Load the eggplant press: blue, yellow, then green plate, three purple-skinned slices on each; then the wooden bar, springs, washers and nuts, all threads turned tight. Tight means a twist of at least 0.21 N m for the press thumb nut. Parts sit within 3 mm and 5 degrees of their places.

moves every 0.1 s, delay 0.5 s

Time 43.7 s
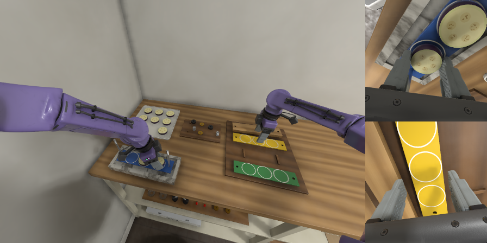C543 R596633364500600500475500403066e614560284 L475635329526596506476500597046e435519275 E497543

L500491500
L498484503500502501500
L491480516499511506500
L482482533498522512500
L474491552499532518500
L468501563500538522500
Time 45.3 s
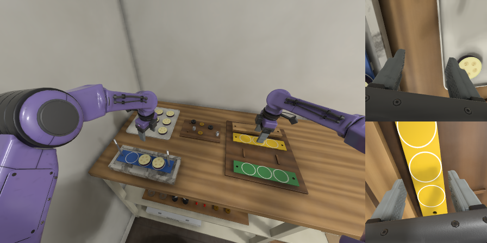C543 R595633364500600500475500403066e614560284 L455633370484598511556500583064e442538292 E497543

L481503557519532505500
L487502541514523503500
L492500523509513502500
hold
L500499504503502500500
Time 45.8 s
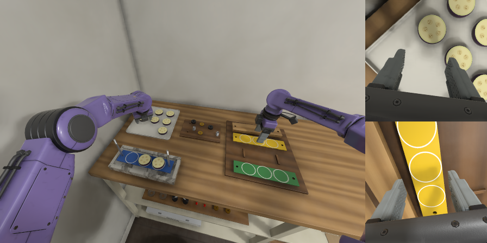C543 R595633364500600500475500403066e613560284 L444635401482587546593500536064e439553300 E497543

hold
hold
hold
L500509498
L500517498
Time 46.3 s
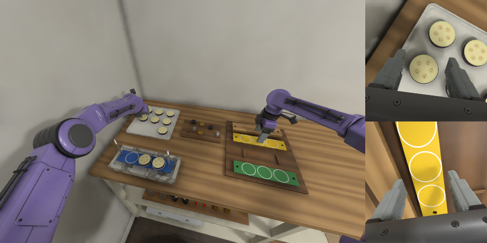C543 R596633364500600500475500403066e614560284 L439636415493578562599501511064e432564302 E497543

L500522497
L500520499
L500512500
L500507500500500500481
L500501500
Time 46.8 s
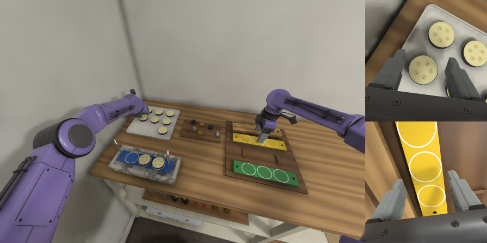C543 R595633364500600500475500403066e614561284 L439637415493578563599500511064e432564302 E497543

hold
hold
hold
L500500500
Le494503500
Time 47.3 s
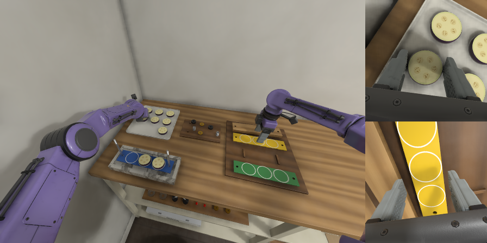C543 R595633364500600500475500403066e614561284 L439643414493578563599500511052e433568303 E497543

L500500500500500500497e488505498
L500499500e486506498
L499492500
L500483498
L502471485500496499500
L505467467500490500500
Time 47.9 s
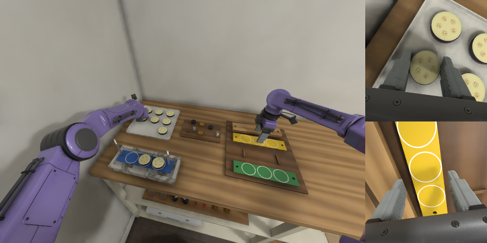C543 R595633364500600500475500403066e613561284 L440643414493578563599500511047e433568303 E497543

L507473445500484500500
L506483428500479500500
L504491419499475500500
L502494416499473500500e557442463
L502495415499473500500e552454461
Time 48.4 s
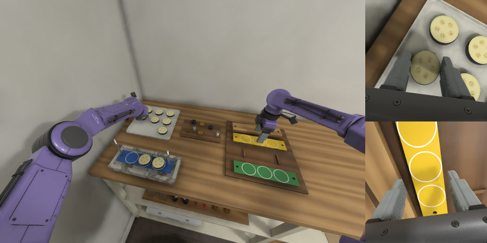C543 R596633364500600500475500403066e614560284 L440639413493578563599500511046e428566302 E497543

L502495414499473501500e535462462
L503496414499473501500e515467466
L505495415499474501500e499471471
L506495418499475500500e493475474
L507495424499477500500e496479476
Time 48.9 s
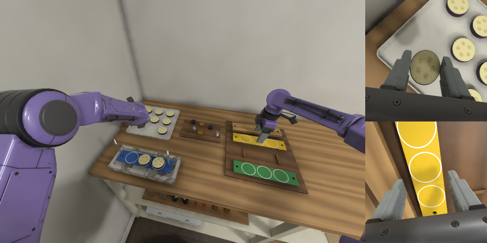C543 R595633364500600500475500403066e613560284 L443631387477578559593499538046e443536291 E497543

L505497438499481500500e500485481
L504498455499486501500e498491488
L502499475
L501500489
hold
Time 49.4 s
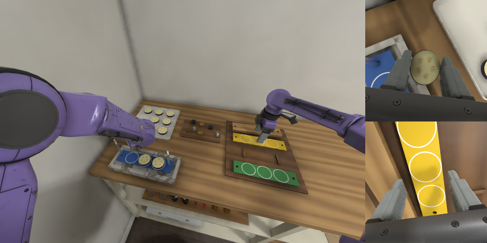C543 R595633364500600500475500403066e613561284 L445629353458578547573499568046e451522277 E497543

hold
L500500499
hold
R500503500 L498502501
R500508500 L494505504
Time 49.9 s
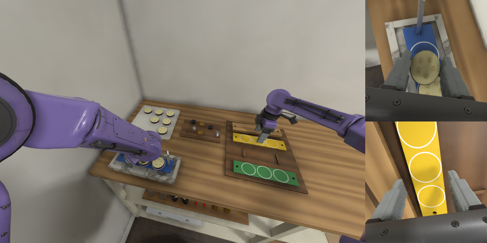C543 R595633364500600500475500403066e613561284 L446628335449577538560500580046e450517271 E497543

R500516500500499500500 L489509507
R499523500 L486513510
R499525500 L486514510
R499521500 L490513507
R500514500 L495509503
hold
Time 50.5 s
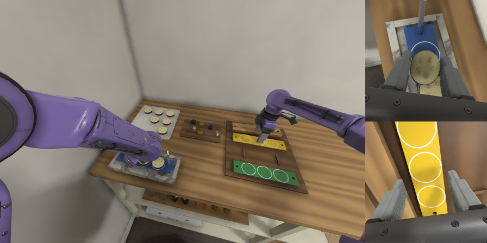C543 R596634364500600500475500403066e613561284 L446629335449578537559500581046e450518272 E497543

R500502499500500501482 L500502499500500500518
hold
hold
hold
hold
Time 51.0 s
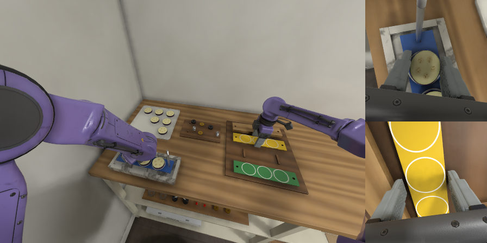C543 R595642364500600500476500403066e613563285 L441634338449578537559500581046e450521276 E497543

hold
R500496500 L500495500
R500488500 L500487500
R490479498 L500472500
R473471494e500488497 L499453500e476478475
R453469490e496484499 L497438497500496499500e471474466
R437471487e490482504 L493429491500489498500e471475462
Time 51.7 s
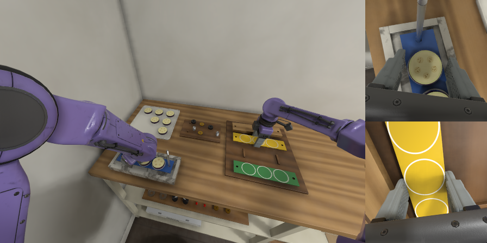C543 R595643364500600500476500403057e613564286 L441635338449578537559500581064e451521276 E497543

R427475485e484480508 L488440482499478497500e483481467
R423479484e479480512 L484463473498467496500e496490480
R423480484500500500500e475480514 L481487467497458495500
R423481485e471480515 L480503464498454495500
R422480484e467480516 L480509464499452495500
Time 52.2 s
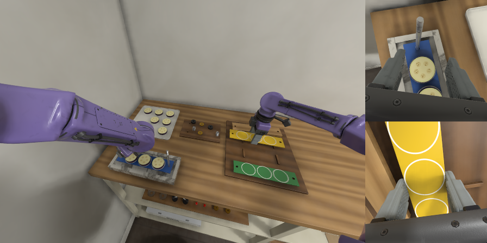C543 R586634363500600500476500403057e613560285 L441619338449578536558500582064e444515269 E497543

R422480484e462480517 L480512463499452494500
R422480483e459481516 L481512463500452494500
R422480484e455482515 L482513463501452494500
R422480484e452484514 L483513464502452495500
R423480484e448485512 L484512465503453495500
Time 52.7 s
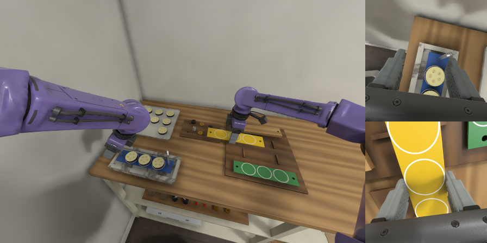C543 R555625356500600500476501403057e604552289 L434607326443582507512499599064e441510261 E497543

R423480484e446487510 L485512466503453495500
R423480484e443490508 L485512467504453496500
R422479484e441493505 L485512468504454497500
R423480484e439496502 L486511471505456498500
R423480484e437499499 L488509475504462498500
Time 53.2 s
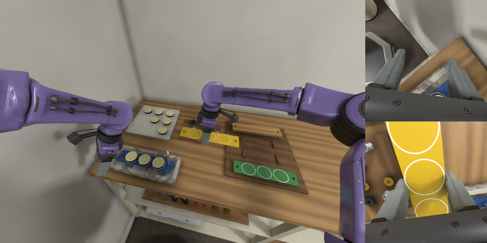C543 R523617350500600500476500403057e587544296 L427613312458586473446500584064e442511262 E497543

R423480484e435502495 L491507481503471499500
R425481484e433506492 L495504488502481499500
R427482484e433511488
R438485487 L499500498
R453488490
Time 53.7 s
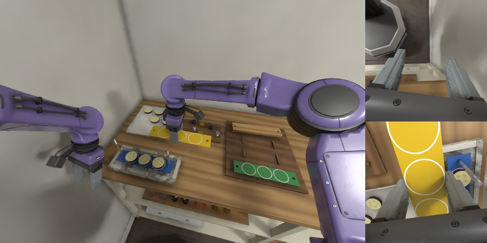C543 R492609344501600500476500403057e564540299 L421617299485590460406500534064e437510260 E497543

R471492494
L501500500
R496498499
hold
hold
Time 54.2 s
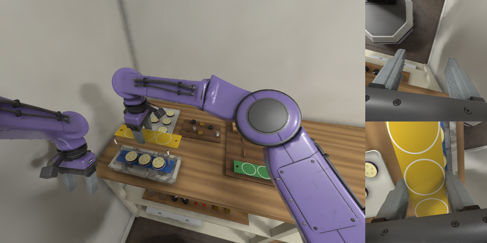C543 R462601338501600500476500403057e537543296 L419619295495591460401500513064e434509258 E497543

hold
R500506497500499500500
R499512494
R499517492499499499500
R499518491
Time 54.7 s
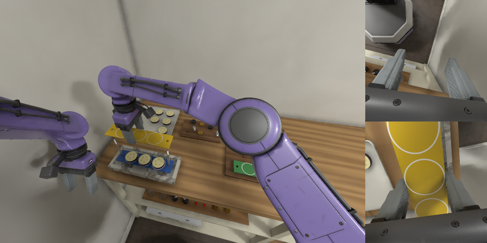C543 R457600337500600500476500403057e529545293 L419619295495591460401500513064e434509258 E497543

R499516493
R499514495
R500513499
R500513500
R500515500
R500517500
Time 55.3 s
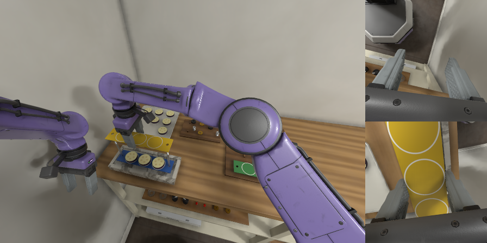C543 R456604335501600500477500403057e529545294 L419619295495591460401500513064e434509258 E497543

R500519499
R500518500
R500513500
hold
hold
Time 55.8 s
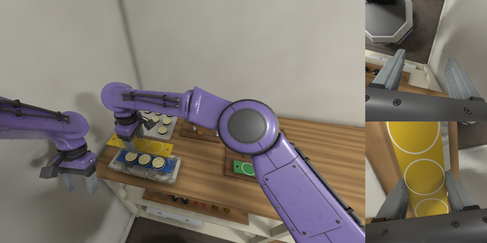C543 R456610334501600499477500403057e529547295 L419619295495591460401500513064e434509258 E497543

R501500499
hold
hold
hold
R500510500e501507504
